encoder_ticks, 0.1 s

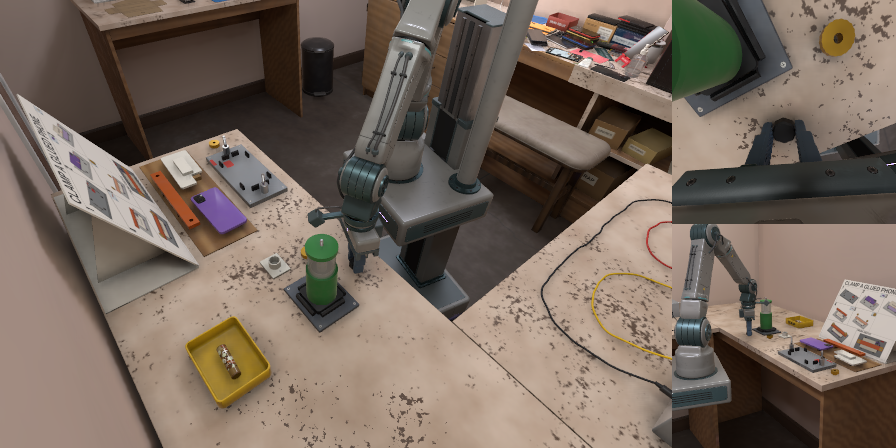R joints -63 21 -20 119 10 42 -134, 352 309 868, 0 0 -100, -15 -99 0, 26. Torso joints 434. Camera 645 785 1532, -32 -63 -70, -90 43 3
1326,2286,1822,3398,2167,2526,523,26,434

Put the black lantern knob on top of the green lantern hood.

1322,2263,1818,3386,2152,2559,535,0,434
